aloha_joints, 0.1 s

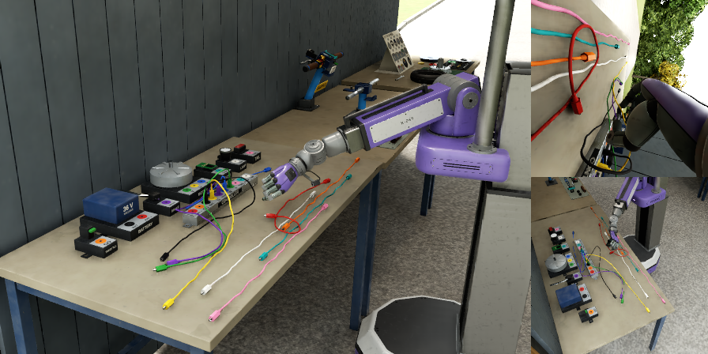R joints -31 70 33 70 -21 -141, 602 385 77, 79 15 -59, -13 99 7, 11, tips 17 27 104, 18 69 105, 7 36 87, -9 32 79, -18 32 70. Torso joints 693. Base. Camera 110 1986 805, 27 -89 -37, -96 -29 1
[-0.532, 1.226, 0.033, 1.222, -0.360, -2.468, 0.11, 0.017, 0.027, 0.104, 0.018, 0.069, 0.105, 0.007, 0.036, 0.087, -0.009, 0.032, 0.079, -0.018, 0.032, 0.070, 0.693, 0.000, 0.000, 0.000]

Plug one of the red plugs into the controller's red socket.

[-0.531, 1.216, 0.036, 1.258, -0.361, -2.506, 0.12, 0.017, 0.027, 0.104, 0.017, 0.068, 0.105, 0.007, 0.036, 0.087, -0.009, 0.032, 0.078, -0.018, 0.033, 0.071, 0.693, 0.000, 0.000, 0.000]
